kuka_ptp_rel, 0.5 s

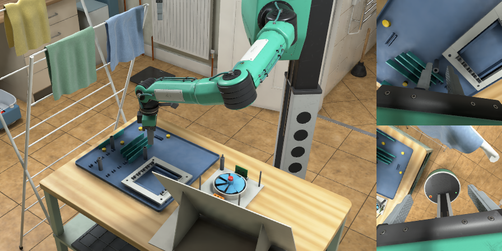R joints 108 25 -86 105 -71 97 -98, 500 -39 1297, 0 0 -100, 0 -100 0, 110. L joints 81 61 -103 102 81 -70 -141, 547 370 966, 0 0 -100, 7 100 0, 28. Torso joints 781. Base. Camera 503 1781 2018, -5 -82 -58, -100 6 1

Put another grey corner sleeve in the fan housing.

L: PTP_REL {A1 -1.87, A2 -3.57, A3 0.36, A4 -5.00, A5 0.08, A6 1.41, A7 -1.17}
